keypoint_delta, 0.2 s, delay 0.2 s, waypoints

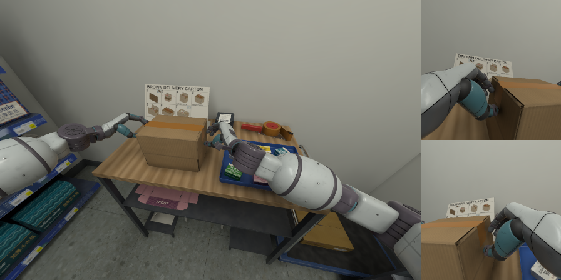R -7 386 517, -63 62 48, 24 -43 87, 37, tips 21 29 153, 29 87 154, 6 86 154. L -318 386 571, 76 60 24, -6 44 -90, 37, tips 21 -30 154, 30 -87 155, 6 -87 154. Base. Camera 535, 0 61 79, 100 0 0

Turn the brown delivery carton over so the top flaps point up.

R489481512497502484495516481t500500500m500500500 L511480504496503486496518482t500500500 B500500500
